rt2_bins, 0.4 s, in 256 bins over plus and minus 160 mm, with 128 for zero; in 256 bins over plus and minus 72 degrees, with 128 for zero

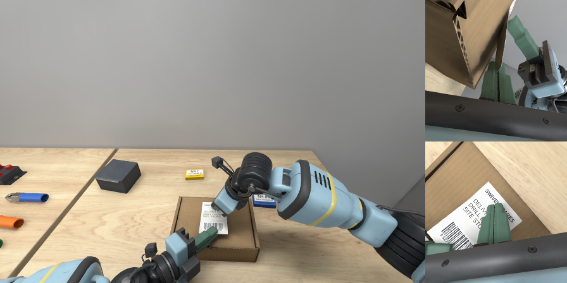R 510 -13 97, 24 40 -88, 85 -52 0, 0. L 422 -1 102, 66 -72 -19, 26 -1 96, 0. Base. Camera 184 -1 550, 83 0 -56, 0 -100 0

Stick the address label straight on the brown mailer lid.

0 128 128 130 128 128 128 244 128 128 128 128 128 128 254 128 128 128
